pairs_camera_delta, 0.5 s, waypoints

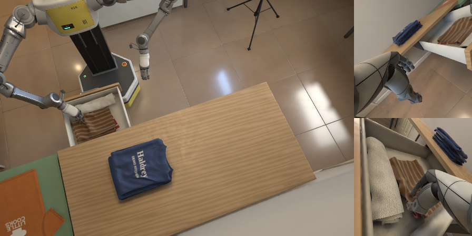R -695 -21 1845, -1 33 94, 90 41 -14, 13, tips 15 30 134, 16 71 136, 7 47 80, -11 43 71. L -231 -319 1835, 1 49 87, -8 -87 49, 79, tips 11 -3 134, 25 -99 135, 7 -99 135, -11 -99 131. Base. Camera 2459, 0 -33 -94

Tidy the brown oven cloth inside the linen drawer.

R: position x=+10 y=-20 z=-56 rotation rx=-3.2 ry=+10.4 rz=+17.0 grip=+3 thumb thumb_x=+0 thumb_y=-2 thumb_z=+0 index index_x=+0 index_y=+2 index_z=+0 middle middle_x=+0 middle_y=+0 middle_z=+0 ring ring_x=+0 ring_y=+0 ring_z=-1 | L: position x=+0 y=+0 z=+0 index index_x=+0 index_y=+0 index_z=+0 middle middle_x=+0 middle_y=+0 middle_z=+0 ring ring_x=+0 ring_y=+0 ring_z=+0 | base forward=+0 left=+0 turn_left=+0.0
